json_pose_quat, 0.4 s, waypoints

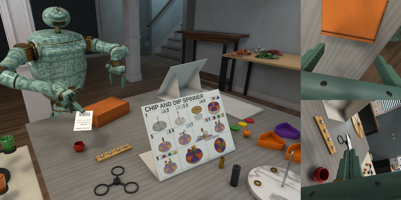R 716 -275 178, 96 0 -29, 28 -22 94, 0. L 558 100 185, -1 0 -100, -100 2 1, 100. Base. Camera 1543 -771 617, -58 71 -39, 78 63 -1
{"right": {"position": [0.716, -0.275, 0.178], "rotation": [0.374, 0.627, 0.501, 0.465], "gripper": 0.000}, "left": {"position": [0.558, 0.100, 0.185], "rotation": [0.002, 0.699, -0.716, -0.002], "gripper": 0.100}, "base": [0.000, 0.000, 0.000]}

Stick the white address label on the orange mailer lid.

{"right": {"position": [0.615, -0.166, 0.179], "rotation": [0.260, 0.542, 0.612, 0.513]}, "left": {"position": [0.560, 0.076, 0.189], "rotation": [0.000, 0.711, -0.703, 0.003]}, "base": [0.000, 0.000, 0.001]}
